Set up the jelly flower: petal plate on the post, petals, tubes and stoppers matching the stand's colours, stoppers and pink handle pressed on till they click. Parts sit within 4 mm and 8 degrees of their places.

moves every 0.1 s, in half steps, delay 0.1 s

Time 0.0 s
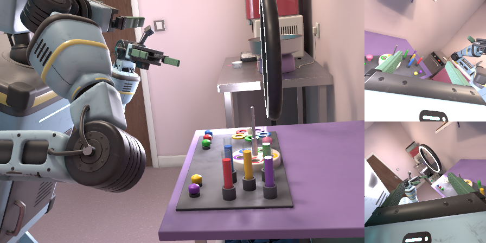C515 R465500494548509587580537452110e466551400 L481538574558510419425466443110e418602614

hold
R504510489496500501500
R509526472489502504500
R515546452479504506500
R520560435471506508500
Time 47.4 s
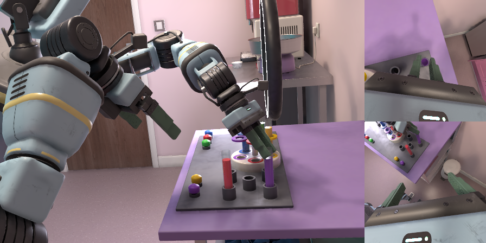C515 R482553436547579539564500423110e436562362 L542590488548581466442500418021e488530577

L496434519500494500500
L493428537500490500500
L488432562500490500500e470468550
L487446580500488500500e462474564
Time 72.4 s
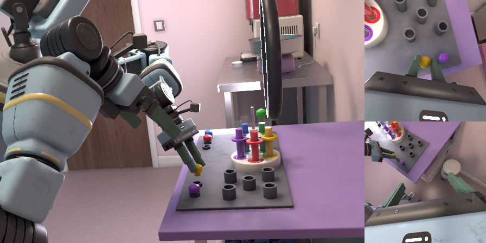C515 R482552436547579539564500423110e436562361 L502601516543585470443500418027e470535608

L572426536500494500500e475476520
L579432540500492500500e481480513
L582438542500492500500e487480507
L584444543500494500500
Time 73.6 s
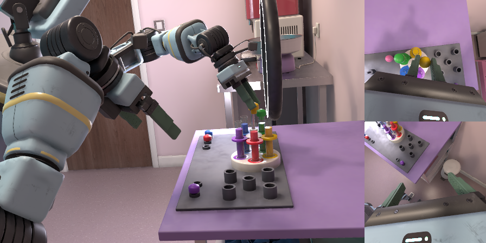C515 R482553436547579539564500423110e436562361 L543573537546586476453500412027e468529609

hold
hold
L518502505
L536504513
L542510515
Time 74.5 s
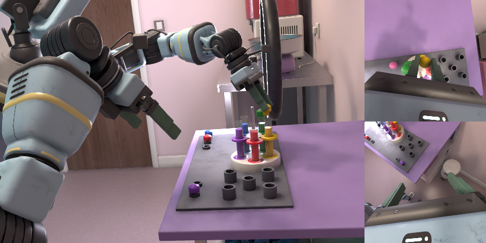C515 R482553436547579539564500423110e436562361 L553576540546586476453500412027e471530606

L502520501
L500522500
L500522500
L500522500
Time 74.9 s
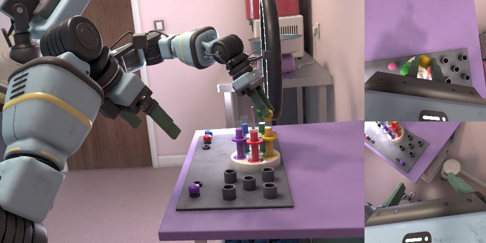C515 R482553436547579539564500423110e436562361 L553581540546585476453500412027e471532606

L500522500
L499528502
L499536502
L501538503
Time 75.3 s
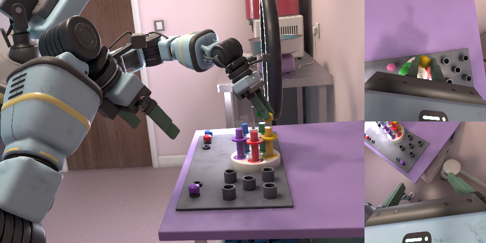C515 R482552436547579539564500423110e436562361 L553582540548584475453500412027e471532606

hold
hold
L498520503
L498506503
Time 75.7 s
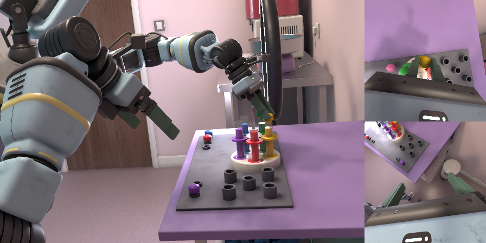C515 R481553436547579539564500423110e436562361 L554582540548584474452500412027e471533606

L501496503
L500490500
hold
L500494500
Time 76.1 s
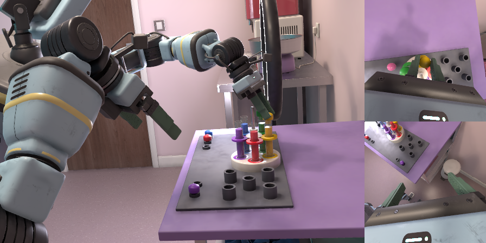C515 R482553436547579539564500423110e436562361 L553581540546585475453500412027e471532606

hold
hold
L500504500
L500510500500500500511
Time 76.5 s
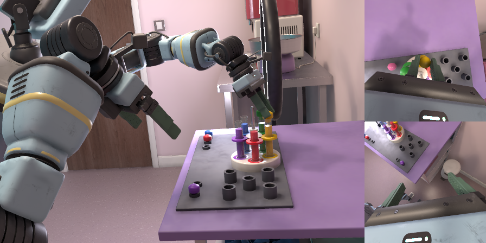C515 R482553436547579539564500423110e436562361 L553581540546585475453500412027e471532606

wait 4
L500502500
hold
hold
hold
L499476502500498500500
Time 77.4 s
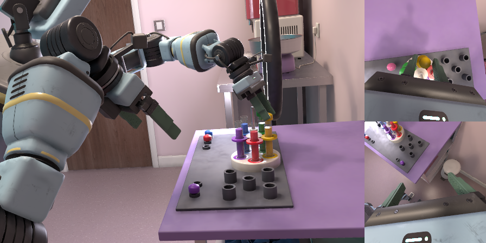C515 R482553436547579539564500423110e436562361 L553582540546585475453500412038e471532606

L496452507500494500503
L483436530499490497500e476476519
L470440557499488497504
L459464580498486499500
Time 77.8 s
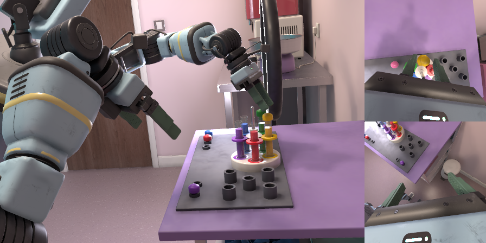C515 R482553436547579539564500423110e436562361 L551571544548585478458500409045e466529610

L453496593500486500503
L452516594501486498500
L452526594501486498503
L451534592500486500500
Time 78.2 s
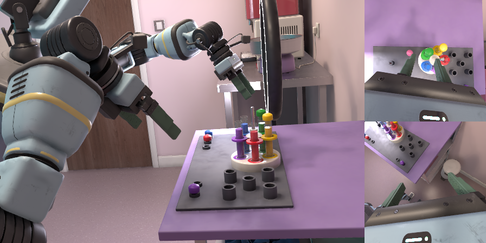C515 R482553436547579539564500423110e436562361 L541571564551584483467500405051e451536623

L452538590500486500500
L455542589501486498500
L455546589499486497500
L453550588498486499500
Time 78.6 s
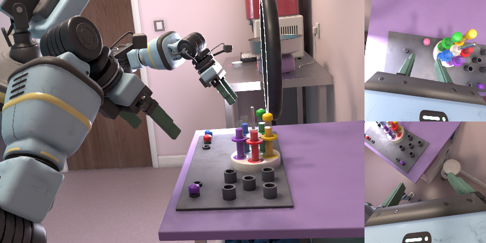C515 R482553436547579539564500423110e436562361 L531579584554583488478500403051e433547631

L454552586500486500503e420548515
L456552586501486498500e426552509
L458554582501486498500e428542506
L460554576501486498500e436532500
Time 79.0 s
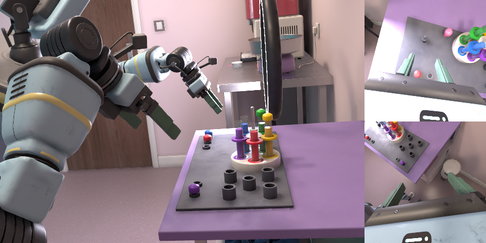C515 R482553436547579539564500423110e436562361 L521591603556582493488500401054e416557634

L466550566501488498500e444528498
L477538545501492498500
L485530526500494500500
L493514512
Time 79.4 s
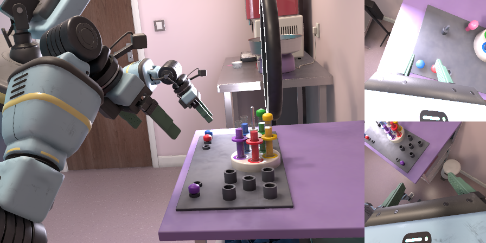C515 R482553436547579539564500423110e436562361 L515601615557582498496500400054e407561633

L498504503
hold
hold
hold
L501516498500500500494
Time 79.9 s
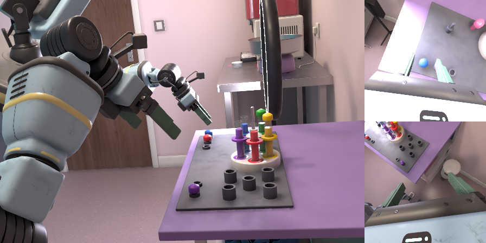C515 R482553436547579539564500423110e436562361 L514602616557582498497500400054e407561633

L501534498500500500489
L498540499
L498538499
L500530500e501508498
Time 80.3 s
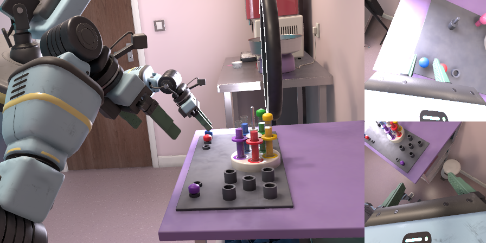C515 R482553436547579539564500423110e436562361 L514608616557582498497500400043e407561633

L500520500e501508498
hold
L498504499502500501497
L500500500
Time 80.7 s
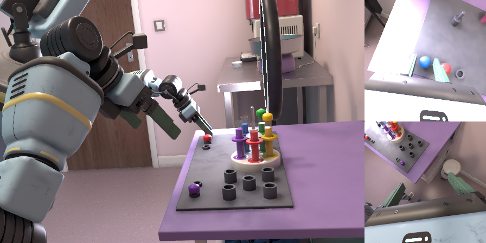C515 R482553436547579539564500423110e436562361 L514612616557582498497500400040e407562633

L500500500500500500479
hold
hold
hold
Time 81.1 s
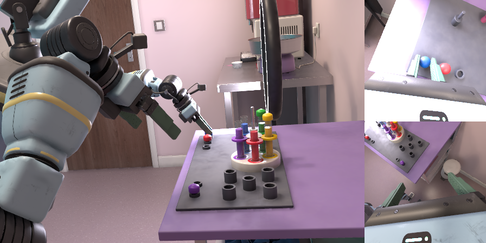C515 R482553436547579539564500423110e436562361 L514612616557582498497500400027e407562633

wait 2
L500478500
L503456495500502500500
L507438474500504500500
L515428453500504500500
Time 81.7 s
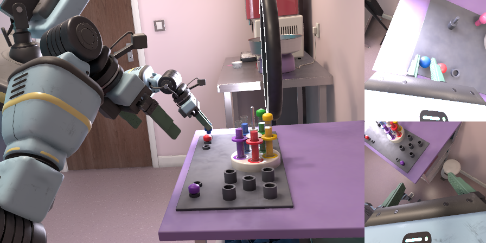C515 R482553436547579539564500423110e436562361 L515604613557582498495500400027e408560634

L522430437500506500500e542482503
L525438427499506502500e552480502
L526444421499506502500e560474499
L527446414500506500500
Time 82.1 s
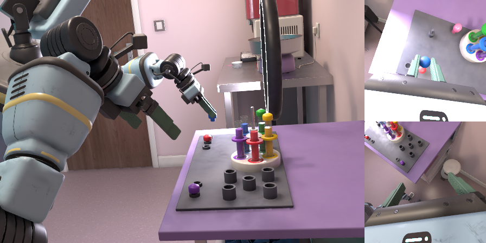C515 R482552436547579539564500423110e436562361 L519589598557582495491500400027e419555634

L528454413500506500500
L528456413498506499500
L528458410498506499500
L528462410500506500500
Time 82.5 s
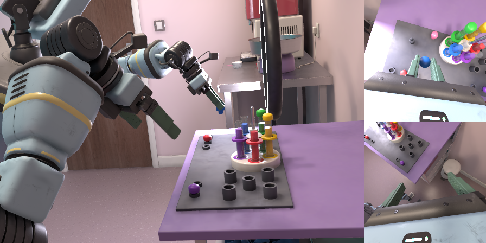C515 R482553436547579539564500423110e436562362 L525580579557582493487500401027e434546631

L524472420500506500500
L522480428500506500500e557460472
L518488448e540466479
L512492466498502499500
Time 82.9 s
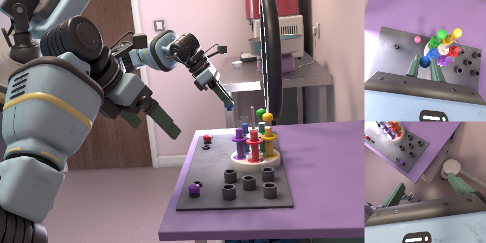C515 R482553436547579539564500423110e436562361 L530575564556582491483501401027e447538625

L504498484
hold
hold
hold
hold
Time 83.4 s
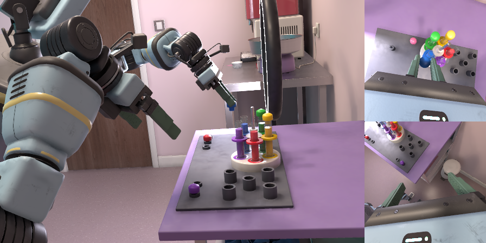C515 R482553436547579539564500423110e436562361 L531575562556582490483500401027e448537625

L518502485
L534504473
L535508469
L528510474
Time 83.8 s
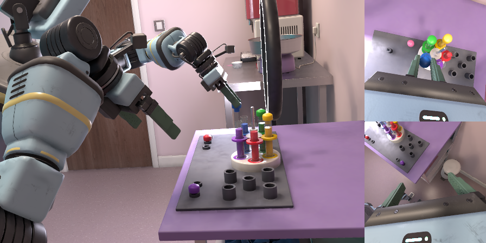C515 R482553436547579539564500423110e436562361 L536576557556582490483500401027e454535621

L518514485
L507518495
L502522501
L500524500
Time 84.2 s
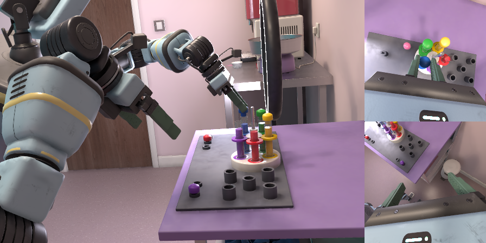C515 R482553436547579539564500423110e436562361 L538579555556582490483500401027e457535619

L500524500
L500522500
L497528501
L499534502
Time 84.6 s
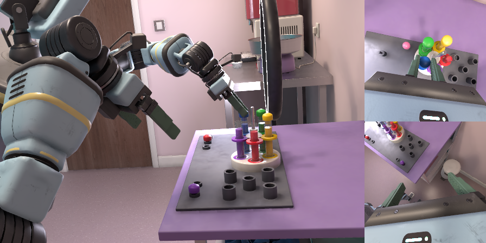C515 R482552436547579539564500423110e436562361 L538581555558581490483500402027e457536619

L499536502
hold
hold
L501520503
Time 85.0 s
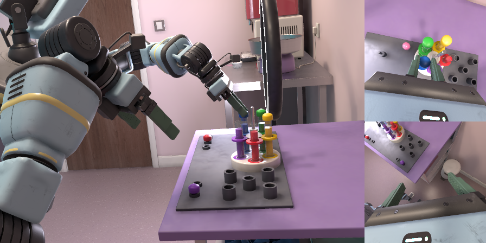C515 R482553436547579539564500423110e436562361 L538581555559580490483500402027e456536620

L501506503
L502498501
L500492500
L498490499e502490497
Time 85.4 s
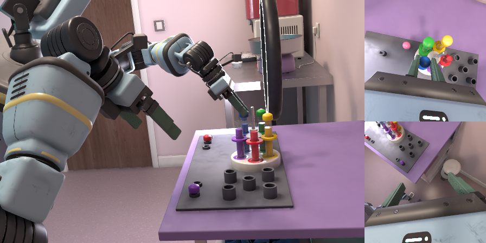C515 R482553436547579539564500423110e436562361 L539581555556582490483500401027e457536619

Le498488499
L499498502502500501500
hold
hold
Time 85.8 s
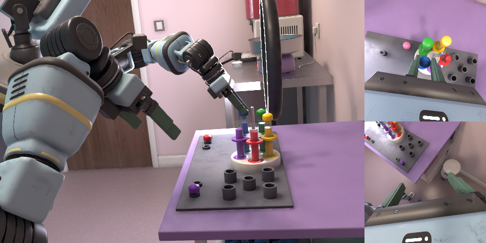C515 R482553436547579539564500423110e437562361 L538580555556582490483500402027e457534619

L500506500
L500512500500500500511
hold
hold
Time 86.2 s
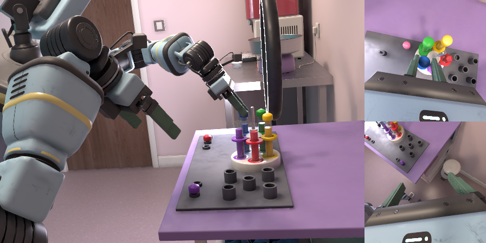C515 R482553436547579539564500423110e437562362 L538582555556582490483500401038e457535619

hold
hold
hold
hold
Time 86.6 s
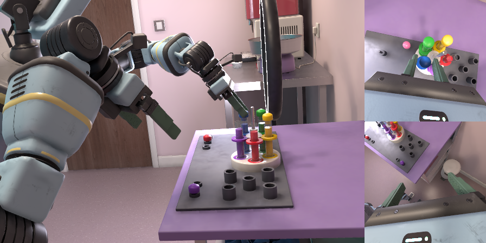C515 R482553436547579539564500423110e436562361 L538582555556582490483500402038e457535619

hold
L495476502500498500500
L485456510500494500506
L463466537500490500500
L442490566500486500510
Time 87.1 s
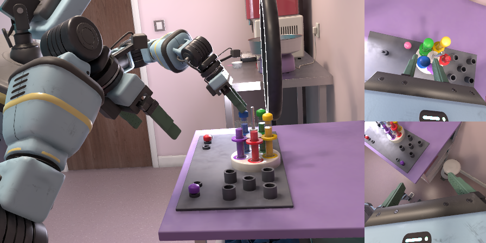C515 R482553436547579539564500423110e436562361 L536576557557582492486500401044e453535622

L435518583500484500500
L438536587502484501504
L443550585502484501500
L448554585500484500500
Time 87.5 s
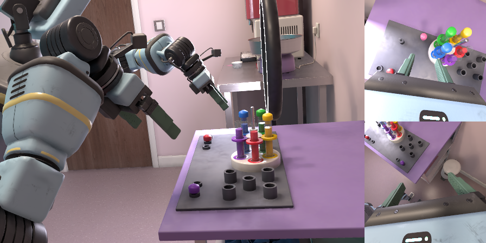C515 R482553436547579539564500423110e436562361 L523580575557582499497500400053e435546631

L452560585499484502500
L456562586501484503500
L468562578502486501500e425542506
L480556569502488501500e447534500
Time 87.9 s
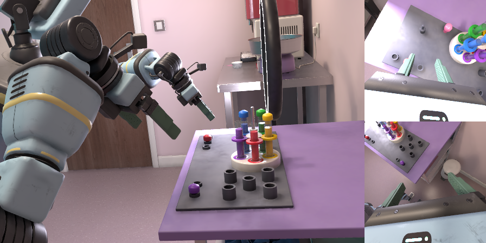C515 R482553436547579539564500423110e436562361 L513593593557582505509500400053e416557634

L497542551500490500500
L506528533500494500500
L507514516
hold
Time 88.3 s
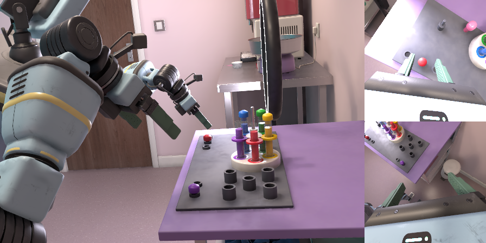C515 R482553436547579539564500423110e436562361 L512602603556582509515500401053e412559634

hold
hold
hold
L498516499500498500495
L499532497500498500490
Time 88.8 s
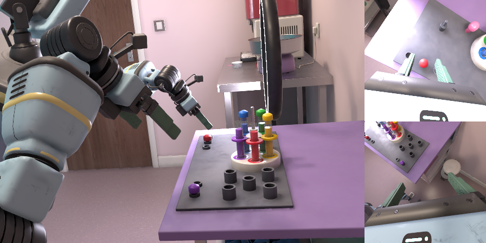C515 R482553436547579539564500423110e436562361 L512602603556582509515500401053e413559634

L497538496
L498536499500500500497
L498530499
L500520500
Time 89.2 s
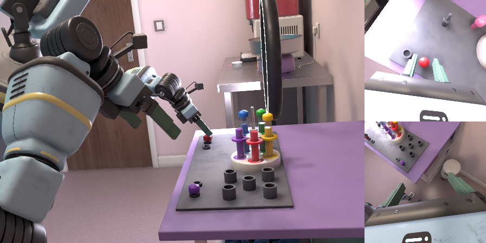C515 R482553436547579539564500423110e436562361 L512610602556582509516500401040e413558634

L500510500
hold
hold
L500500500500500500479
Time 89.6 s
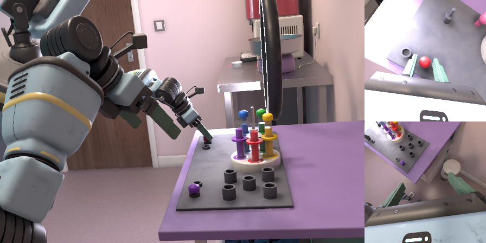C515 R482553436547579539564500423110e436562361 L512612602556582509516500401040e413558634

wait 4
L500500500500500500491
hold
hold
L499474497500502500500
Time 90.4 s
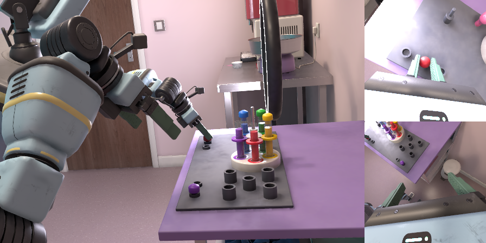C515 R482553436547579539564500423110e436562361 L512612602556582509516500401027e413558634

L498446492e496506500
L499428469500504500500e509500500
L504420445500508500500e530488501
L511424424500510500500e554474498
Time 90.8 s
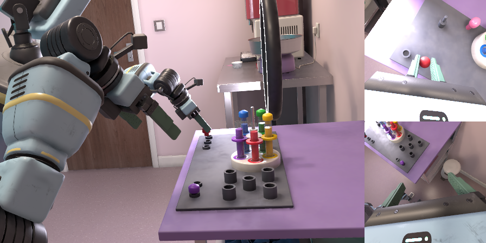C515 R482553436547579539564500423110e436562361 L512602599556582508514500401027e413558634

L517434409500510500500e575462494
L521444402500508500500
L526452400500508500500
L532456399500508500500
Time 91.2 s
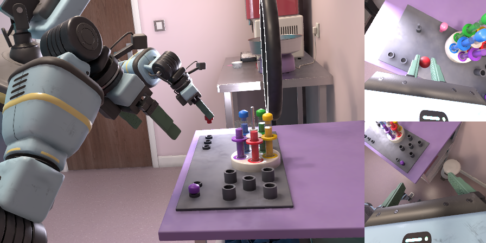C515 R482553436547579539564500423110e436562361 L515586578557582504506501400027e434547631

L534460398499508502500
L537466397497510501500e590434450
L542472400498510499500e585438442
L548476410501508498500
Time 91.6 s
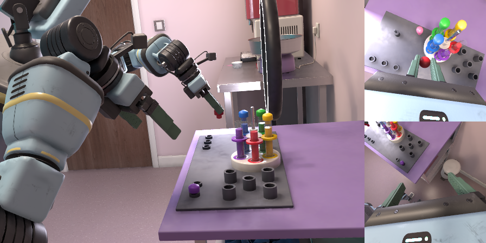C515 R482553436547579539564500423110e437562362 L523578556557582500500500400027e454533620

L546484423500506500500
L540490445498506499500
L529496466
L515498485
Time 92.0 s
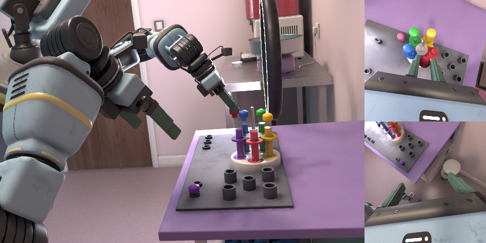C515 R482553436547579539564500423110e437562362 L532575541557582498495501400027e465528610

L505500496
hold
hold
hold
L518500489
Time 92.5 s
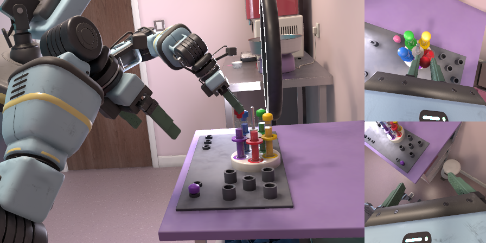C515 R482553436547579539564500423110e436562361 L533575540557582497495500400027e466528610

L535502478
L540508474
L533512477
L521514487
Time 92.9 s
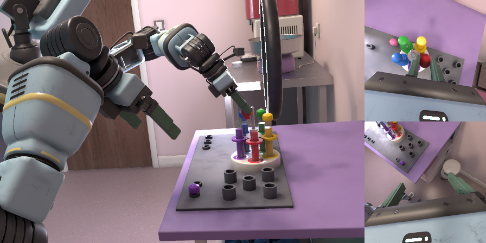C515 R482553436547579539564500423110e436562361 L540576535557582498495500400027e472527604

L509518496
L502522501e504504497
L500524500e500500500
L500524500e504506497
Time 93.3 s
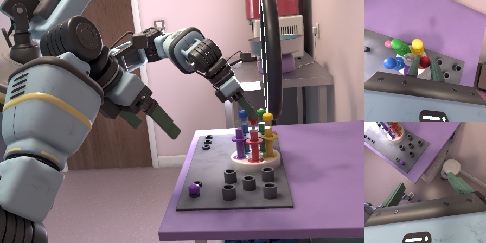C515 R482552436547579539564500423110e436562361 L542580534557582497495500400027e473528603

L500524500e503508499
L500526500e503506499
L497534501e505516498
L499536502e505516498
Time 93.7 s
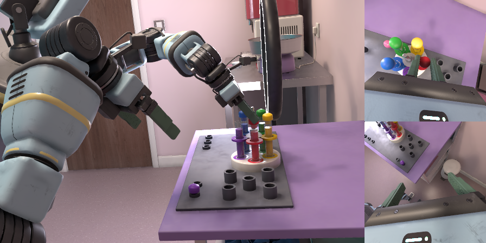C515 R481552436547579539564500423110e436562361 L542581534559581498495501400027e473528603

hold
hold
hold
L500520504
L500506504
